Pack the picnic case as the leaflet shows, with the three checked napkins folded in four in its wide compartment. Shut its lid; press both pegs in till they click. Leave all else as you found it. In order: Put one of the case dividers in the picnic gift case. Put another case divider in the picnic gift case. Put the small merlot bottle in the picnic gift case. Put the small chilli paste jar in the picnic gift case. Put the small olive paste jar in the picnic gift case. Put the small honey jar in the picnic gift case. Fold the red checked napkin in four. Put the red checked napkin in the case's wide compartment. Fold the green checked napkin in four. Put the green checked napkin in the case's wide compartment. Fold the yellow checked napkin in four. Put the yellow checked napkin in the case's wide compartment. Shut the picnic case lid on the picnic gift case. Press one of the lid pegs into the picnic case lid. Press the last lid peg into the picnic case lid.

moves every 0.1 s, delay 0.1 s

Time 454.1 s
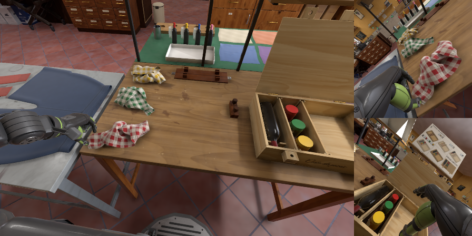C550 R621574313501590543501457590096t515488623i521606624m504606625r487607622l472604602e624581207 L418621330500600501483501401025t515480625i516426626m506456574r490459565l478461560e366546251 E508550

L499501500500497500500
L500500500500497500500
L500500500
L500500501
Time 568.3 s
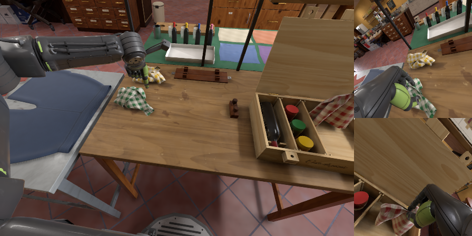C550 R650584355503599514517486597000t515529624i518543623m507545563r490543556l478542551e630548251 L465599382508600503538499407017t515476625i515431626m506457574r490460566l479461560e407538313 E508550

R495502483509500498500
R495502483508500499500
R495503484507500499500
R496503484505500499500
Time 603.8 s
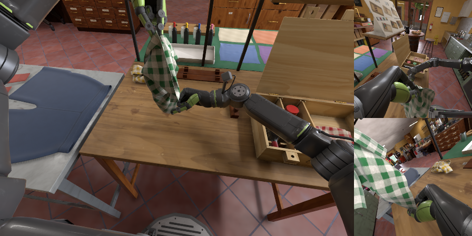C550 R494597345420535451448501585000t515539625i516553626m507544574r490540566l479539559e594585289 L487536344525574437407499462000t514462625i517448626m506455563r490457556l478458551e411534313 E508550

Rt501506498
Rt502513495i502487496m500500498r500500498l500500498
Rt502520492i503481492m500500497r500500497
Rt503521491i504480491m500500497l501500497
Rm500500497r500500497
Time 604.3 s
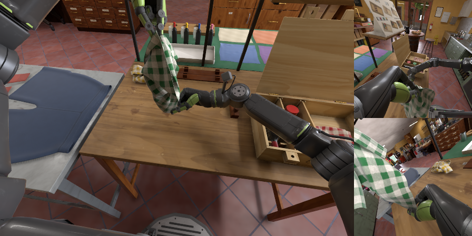C550 R494597345420534451448501585000t515540625i518551626m507544572r490540564l479539558e594585289 L487536344525574437407499462000t514462625i517448626m506455563r490457556l478458551e411534313 E508550

Rm500500497r500500497l501501498
Rm500500497l500500498
Rm500500497r500500497l500500498
Rm500500497l500500498
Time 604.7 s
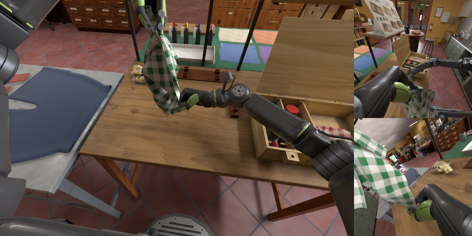C550 R494597345420534451448501585000t514540625i517551625m507544568r490540561l479540555e594585289 L487536344525574437407499462000t514462625i517448626m506455563r490457556l478458551e411534313 E508550

Rm500500497r500501497l500501498
Rm500500497l500501498
Rm500500497
Rm500501498r500501499l500501499
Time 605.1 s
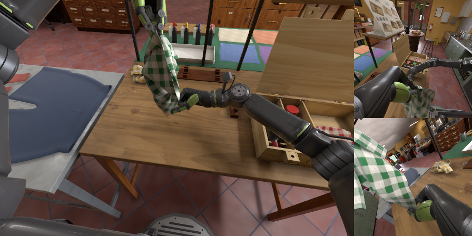C550 R494597345420534451448501585000t514540625i517551625m507544565r490541558l479541552e594585289 L487536344525574437407499462000t514462625i517448626m506455563r490457556l478458551e411534313 E508550

R503497499501500500500l500501499 L499499499500499500500
R507494500501501498500m500501499r499501499e506491500 L495501501500497500500
R512490501502503496500r499501499e512485499 L490502503500495499500
R516487502503504495500e515484497 L487503504499493499500
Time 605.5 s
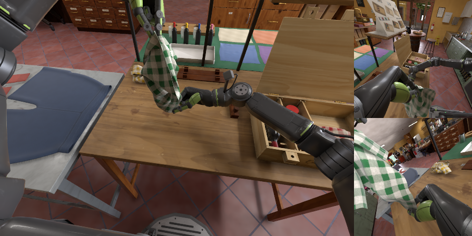C550 R496595345420537452449501586000t515540625i517551625m507545563r490542557l478542551e595584289 L486537345527574438409499459000t514462625i517448626m506455563r490457556l478458551e409534313 E508550

R518484502503505494500r500502499e517481496 L485505505499491499500
R520480502503506493500e518476496 L483506506499490500500
R521479503504507493500e518474495 L483507506499490500500
R520477503504507492500 L484508505498489499500
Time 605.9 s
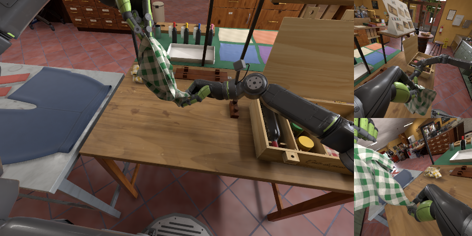C550 R504589347420546461456501590000t515540625i517551625m507545563r490543556l478542551e603575287 L479539348536573441415499447000t514462625i517448626m506455563r490457556l478458551e402536309 E508550

R518476503503507492500 L486509505498488499500
R515474504503507492500 L487509505499489499500
R513473504503507491500 L489510505499489499500
R512472503503507491500 L490511505499489499500
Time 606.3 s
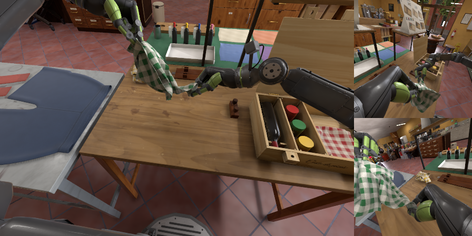C550 R511579349423557472467501594000t515540625i517551625m507545563r490543556l478542551e610562285 L473544351547570447425499434000t514461625i517448626m506455563r490457556l478458551e394540304 E508550

R511472503503507491500 L490511505499489498500
R510472503502507491500 L491512504499489498500
R509471503502507491500e499470500 L492513503499489498500
R508471503502507491500e497470500 L493514503499489498500
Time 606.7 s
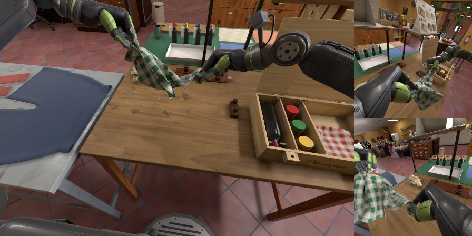C550 R516567351429568483477501597000t515540625i517551625m507545563r490543556l478542551e612549284 L470549354557568454437500422000t514461625i517448626m506455563r490457556l478458551e388543299 E508550

R507470503502507491500e496472500 L493515503499488498500
R506472502501506491500e494475501 L494516503499489499500
R504471502501506492500e492475502 L496515503499490499500
R502476502501505493500e492480502 L498515502499491499500
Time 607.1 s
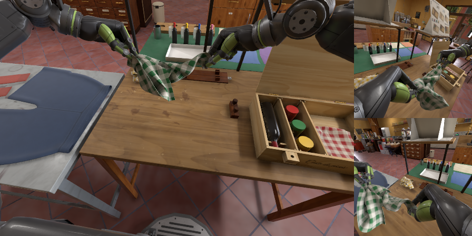C550 R519555353438578491487501599000t515540625i517551625m507545563r490543556l478542551e610537284 L467557356565566463451500413000t514461625i517448626m506455563r490457556l478458551e383546293 E508550

R501480501502504495500e493483501 L499510501499492499500
R501485500501503497500e495487500 L499508500499494499500
R501490500501502498500e497495501 L500504500
Re498500502 L501501499
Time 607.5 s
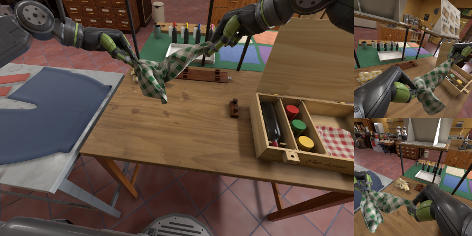C550 R520548354443582496493500600000t515540625i517551625m507545563r490543556l478542551e608529284 L466561357570564469461499408000t514461625i517448626m506455563r490457556l478458551e380548289 E508550

hold
hold
R501499498
hold
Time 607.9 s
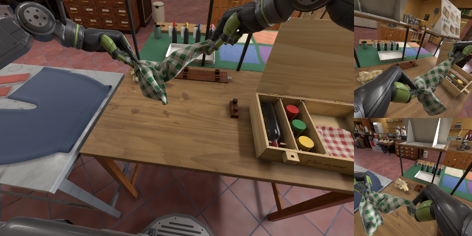C550 R520547354443582497494500600000t515540625i517551625m507545563r490543556l478542551e607529284 L466562357570564469460499408000t514461625i517448626m506455563r490457556l478458551e380548289 E508550

hold
R502499498 L502498499
L502498499
R501499498
hold
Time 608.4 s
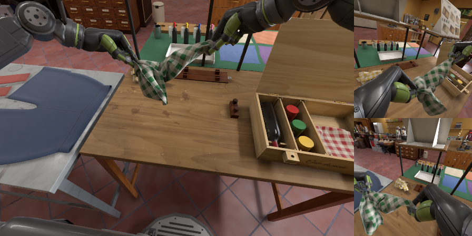C550 R520548354443582497493500600000t515540625i517551625m507545563r490543556l478542551e608529284 L467561357570564469460499408000t514461625i517448626m506455563r490457556l478458551e380548289 E508550

hold
hold
R499493499500501500500 L502499498500499499500
R498487500 L504500498
R496482501500502499500 L505501499499498499500
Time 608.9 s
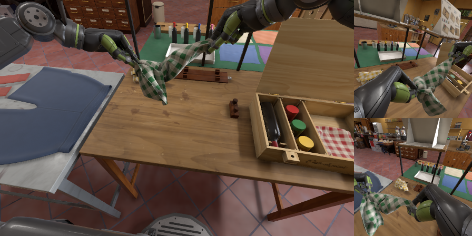C550 R519546354443582497494500600000t515540625i517551625m507545563r490543556l478542551e607529284 L467561357571564470461499408000t514461625i517448626m506455563r490457556l478458551e380548289 E508550

R495478502500503498500 L507501499499498499500
R494474502500504498500 L508501499500498498500
R493472503500504499500e485480503 L508501499500497498500
R493471503500504499500 L508502498499497498500
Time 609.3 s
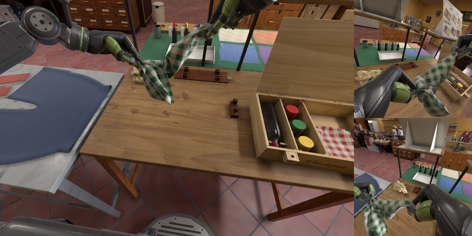C550 R517536356445583499499500600000t515540625i517551625m507545563r490543556l478542551e603523286 L470562357573562471464500407000t514461625i517448626m506455563r490457556l478458551e380548289 E508550

R494471502500504498500 L508502498499497498500
R495474502500503498500 L508502499
R495478501501502499500 L507501499500498499500
R497484501501502500500 L506500499
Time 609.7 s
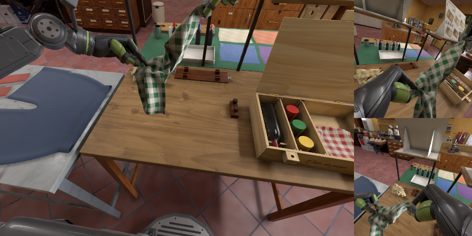C550 R514525357447585502504500600000t515540625i517551625m507545563r490543556l478542551e596515287 L473563357576560473467499405000t514461625i517448626m506455563r490457556l478458551e380549289 E508550

R499488500500502500500 L504500498500499499500
R500494499
R500497499 L501499499
hold
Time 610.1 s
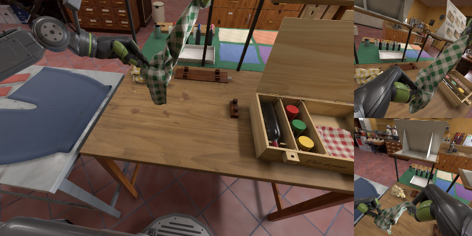C550 R513521358447585503506500600000t515540625i517551625m507545563r490543556l478542551e593513287 L474564357577558474469500405000t514461625i517448626m506455563r490457556l478458551e380549289 E508550

hold
hold
Lt503486494i502512495m500500502r500501502l500501501
Lt502502498i499493500m500501507r500501504l501501503
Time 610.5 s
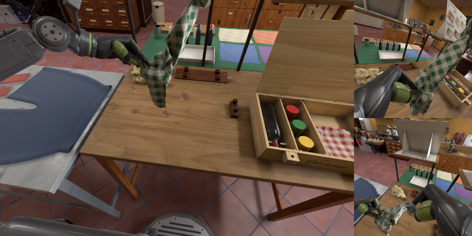C550 R513521358447585503506500600000t515540625i517551625m507545563r490543556l478542551e593512287 L474564357577559474469500405000t514461625i517448626m506455563r490457556l478458551e380549289 E508550

Lt501513499i497481501m500501508r500502508l501502507
Lt501516500i497482500m500500506l500501504
Lm500500502
Lt500505500i500497499m500500502r500500502l500500502
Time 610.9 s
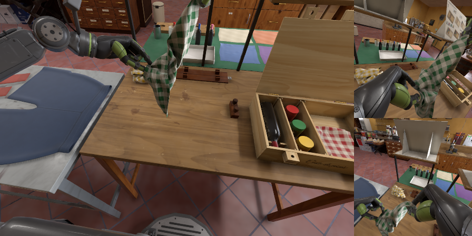C550 R513521358447585503506500600000t515540625i517551625m507545563r490543556l478542551e593513287 L474564357577559474469500405014t515473624i515432626m506456571r490460564l478460556e380549289 E508550

Lm500500502r500500502
Lm500500502
Lm500500502l500500501
hold
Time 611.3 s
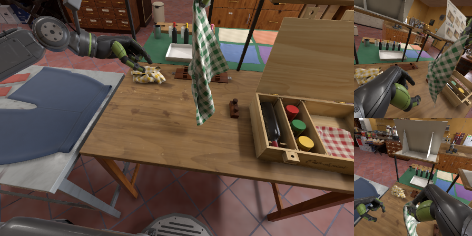C550 R513521358447585503506500600000t515540625i517551625m507545563r490543556l478542551e593513287 L474564357577559474469500405018t515476624i515430625m506456573r490460566l478460558e380549289 E508550

hold
Ll501501501
hold
hold
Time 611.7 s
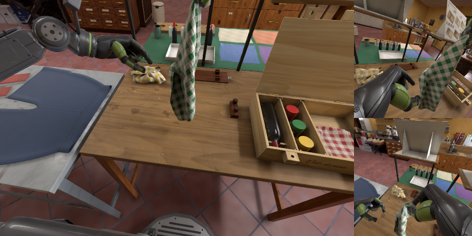C550 R513521358447585503506500600000t515540625i517551625m507545563r490543556l478542551e593513287 L474564357577559474469500405017t515476624i515430625m506457574r490460566l479461559e380549289 E508550

hold
L496499499500499499500t500498500i500502500
L490500500499497498500t501492498i501508498m500500498r500500499l500500499
L484501501499496497500t500497499i500503499m500500499r500500499l500499500
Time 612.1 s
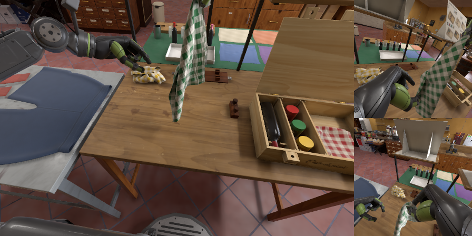C550 R513521358447585503506500600000t515540625i517551625m507545563r490543556l478542551e593513287 L473564357578558475470500405016t515475624i516431625m506457574r490460566l479461560e380549289 E508550

L480502501499495496500t501492498i501509498m500500498r500500498l500499498
L477503501499495496500t500501501i500499501m500500501r500500501l500500501
L477504502499495496500t500495499i500506499m500500499r500500499l500500499
L479507502499496496500t499505501i499496501m500500502r500500501l500501501
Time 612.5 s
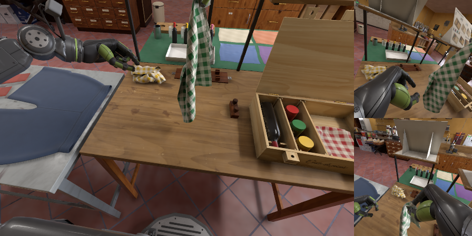C550 R513521358447585503506500600000t515540625i517551625m507545563r490543556l478542551e593513287 L464565359583553480477499403008t516469623i516437625m506457573r490460565l479461559e376551283 E508550

L480510503499497496500t500503501
L481511503499497496500i499495501l500500501
L482513503500497496500t500502501
L483514503500497496500
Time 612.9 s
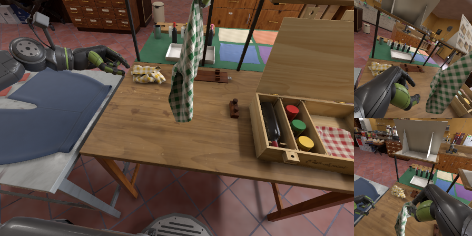C550 R513521358447585503506500600000t515540625i517551625m507545563r490543556l478542551e593513287 L455570360587547484482499402012t515472624i515434625m506457574r490460566l479461560e373553277 E508550

R501499498 L485515502499497496500
L489511502499498497500
L494506501
L498502499
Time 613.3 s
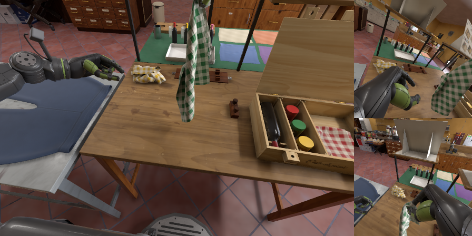C550 R513521358447585503506500600000t515540625i517551625m507545563r490543556l478542551e593513287 L449576362590542486486499401013t515473624i515434625m506457575r490460566l478461560e372555274 E508550

hold
L501499499
hold
hold
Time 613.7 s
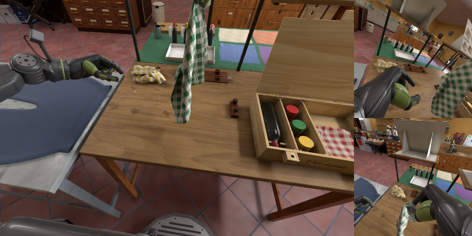C550 R513521358447585503506500600000t515540625i517551625m507545563r490543556l478542551e593513287 L448576362590542486485499401013t515473624i515434625m506457575r490460566l478461560e372556274 E508550

hold
hold
hold
hold
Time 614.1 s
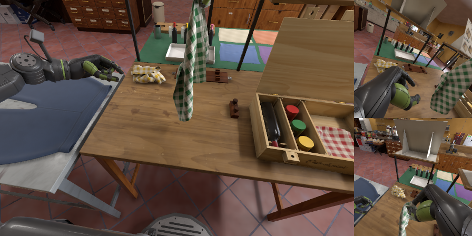C550 R513521358447585503506500600000t515540625i517551625m507545563r490543556l478542551e593513287 L448576362590542486485499401013t515473624i515434625m506457575r490460566l478461560e372556274 E508550

hold
hold
hold
hold
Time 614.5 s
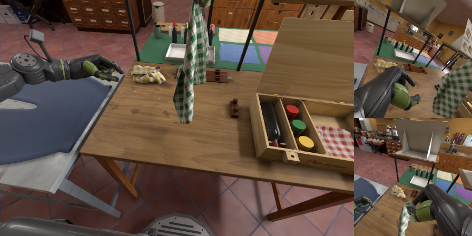C550 R513521358447585503506500600000t515540625i517551625m507545563r490543556l478542551e593513287 L448576362590542486485499401013t515473624i515434625m506457575r490460566l478461560e372556274 E508550

hold
hold
hold
hold
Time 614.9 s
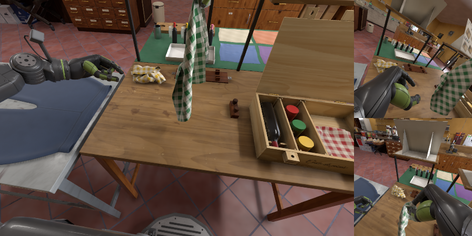C550 R513521358447585503506500600000t515540625i517551625m507545563r490543556l478542551e593513287 L448576362590542486485499401013t515473624i515434625m506457575r490460566l478461560e372556274 E508550

hold
hold
hold
hold
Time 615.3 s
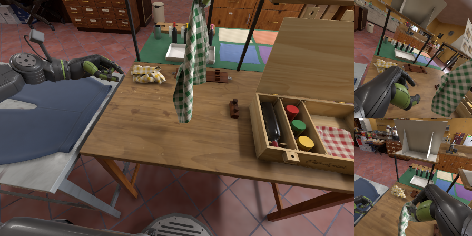C550 R513521358447585503506500600000t515540625i517551625m507545563r490543556l478542551e593513287 L448576362590542486485499401013t515473624i515434625m506457575r490460566l478461560e372556274 E508550

hold
hold
hold
hold
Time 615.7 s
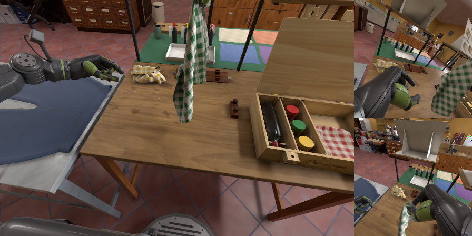C550 R513521358447585503506500600000t515540625i517551625m507545563r490543556l478542551e593513287 L448576362590542486485499401013t515473624i515434625m506457575r490460566l478461560e372556274 E508550

hold
hold
R501499498501498498500
R501499498502496497500
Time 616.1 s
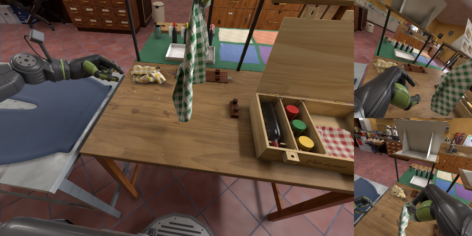C550 R513521358448585503505500600000t515540625i517551625m507545563r490543556l478542551e593513287 L448576362590542486485499401013t515473624i515434625m506457575r490460566l478461560e372556274 E508550

R501499497503493496500
R501499496503490494500
R501499495503489493500
R500499495504489493500
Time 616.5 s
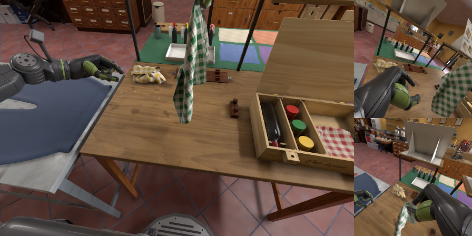C550 R513521357454589500493496600000t514540625i517551625m507545563r490543556l478542551e593513288 L448576362590542486485499401013t515473624i515434625m506457575r490460566l478461560e372556274 E508550

R500499496504489493500
R500499496504489493500
R500499495504489494500
R500499495503489494500e497498501
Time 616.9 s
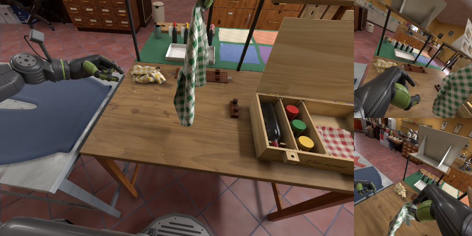C550 R513522355464593499476491597000t514540625i517551625m507545563r490543556l478542551e592514289 L448576362590542486485499401013t515473624i515434625m506457575r490460566l478461560e372556274 E508550

R501499495503490493500
R501499495504490493500
R500500495504489493500
R500500496504489493500
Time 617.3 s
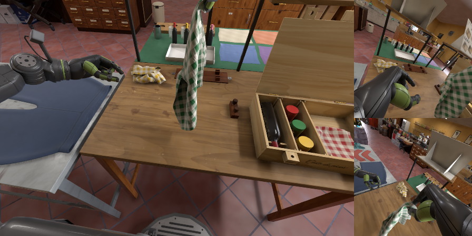C550 R513522354474597499460490591000t514540625i517551625m507545563r490543556l478542551e591513289 L448577362590542486485499401013t515473624i515434625m506457575r490460566l478461560e372556274 E508550

R500499496504489493500t503520492
R501499495503489494500
R500499494503489494500
R500499495504490493500
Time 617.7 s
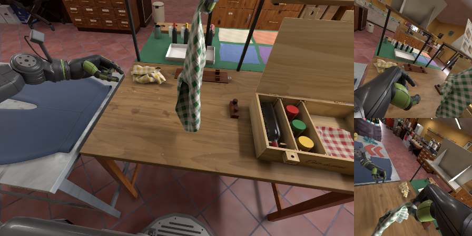C550 R514522352484599501444490582000t514540624i517551625m507545563r490543556l478542551e589514291 L448577362590542486485499401013t515473624i515434625m506457575r490460566l478461560e372556274 E508550

R501500495504490493500
R501499495504489493500
R500500495503489493500
R500500495503489493500
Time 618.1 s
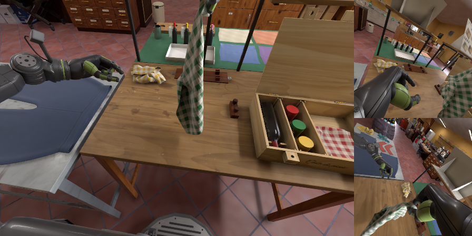C550 R514523351495600506431492572000t514540624i517551625m507545563r490543556l478542551e587514291 L448577362590542486485499401013t515473624i515434625m506457575r490460566l478461560e372556274 E508550

R500500495504489494500
R501499494504489494500
R501499494504490493500
R501499495503490493500e495496499
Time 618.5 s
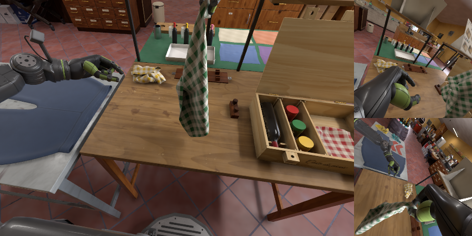C550 R514523349503599511419496559000t514540624i517551625m507545563r490543556l478542551e586514292 L448577362590542486485499401013t515473624i515434625m506457575r490460566l478461560e372556274 E508550

R500500496502492495500
R500500497502495497500
hold
hold
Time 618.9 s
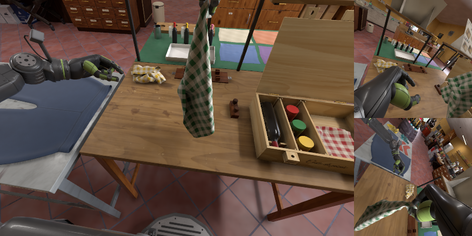C550 R514523349509598515413500550000t514540624i517551625m507545563r490543556l478542551e585512292 L449576362590542486485499401013t515473624i515434625m506457575r490460566l478461560e372556274 E508550

hold
hold
hold
hold
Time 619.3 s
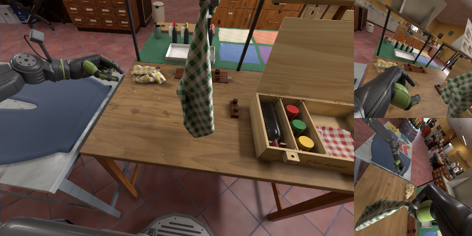C550 R514523349509598515414500550000t513540624i517551625m507545563r490543556l478542551e585512292 L449576362590542486485499401013t515473624i515434625m506457575r490460566l478461560e372556274 E508550

hold
hold
hold
hold
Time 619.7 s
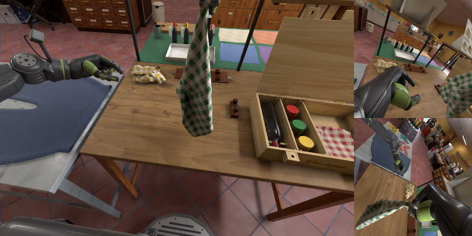C550 R514523349509598515414500550000t514540624i517551625m507545563r490543556l478542551e585512292 L449576362590542486485499401013t515473624i515434625m506457575r490460566l478461560e372556274 E508550

hold
hold
hold
hold
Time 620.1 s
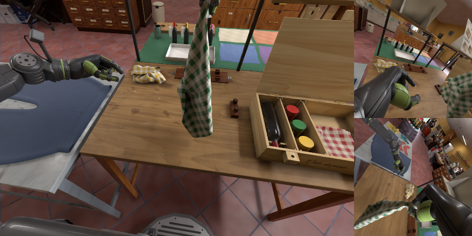C550 R514523349509598515414500550000t514540624i517551625m507545563r490543556l478542551e585512292 L449576362590542486485499401013t515473624i515434625m506457575r490460566l478461560e372556274 E508550

hold
hold
hold
hold
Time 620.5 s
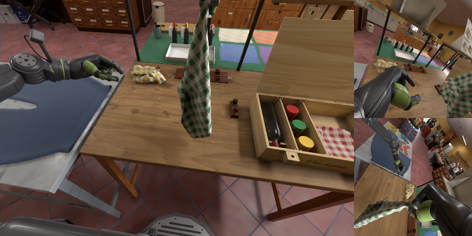C550 R514523349509598515414500550000t514540624i517551625m507545563r490543556l478542551e585512292 L449576362590542486485499401013t515473624i515434625m506457575r490460566l478461560e372556274 E508550

hold
hold
hold
hold
